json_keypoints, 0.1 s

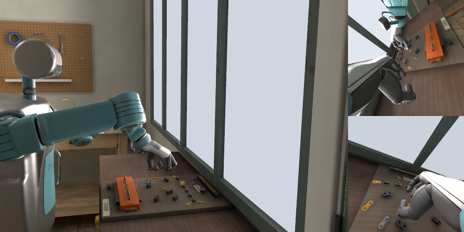R 541 62 72, 11 21 -97, 90 -44 0, 15, tips 17 26 106, 17 68 107, 7 43 74. L 466 240 102, 0 0 -100, -57 82 0, 15, tips 17 -25 106, 17 -68 108, 6 -43 74. Base. Camera 310 -1067 445, 24 96 -13, 97 -24 1
{"right": {"points": [528.1, 36.0, 188.3, 525.2, 69.3, 71.7, 556.6, 54.0, 71.8], "thumb": [16.8, 25.9, 106.1], "index": [17.1, 68.5, 107.3], "middle": [6.6, 43.1, 74.4]}, "left": {"points": [466.2, 239.3, 222.0, 456.0, 254.0, 102.0, 476.1, 225.1, 101.9], "thumb": [17.2, -25.5, 106.1], "index": [17.2, -67.9, 107.6], "middle": [6.2, -43.4, 74.2]}, "base": [0.0, 0.0, 0.000]}

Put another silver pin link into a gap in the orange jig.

{"right": {"points": [571.1, 33.2, 187.3, 583.0, 70.7, 72.5, 610.4, 48.7, 73.6], "thumb": [16.9, 25.8, 106.1], "index": [17.0, 68.4, 107.4], "middle": [6.7, 43.1, 73.7]}, "left": {"points": [465.9, 239.6, 222.2, 455.6, 254.3, 102.2, 476.0, 225.2, 102.1], "thumb": [17.2, -25.4, 106.1], "index": [17.1, -68.1, 107.6], "middle": [6.2, -43.5, 75.2]}, "base": [0.0, 0.1, 0.000]}
